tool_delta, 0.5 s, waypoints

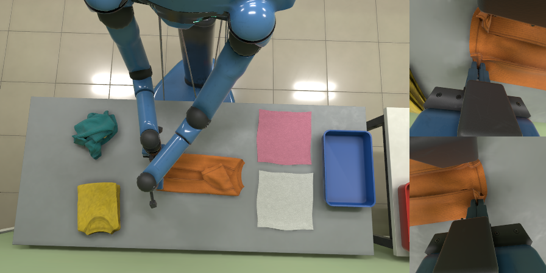R -210 1433 143, -1 97 -25, -100 0 4, 5. L -214 1435 30, 0 100 -1, 100 0 -4, 7. Base. Camera 1452, 1 99 17, 100 -1 0

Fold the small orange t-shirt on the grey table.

R504495481501506499499 L500505479503499500499 B500500500
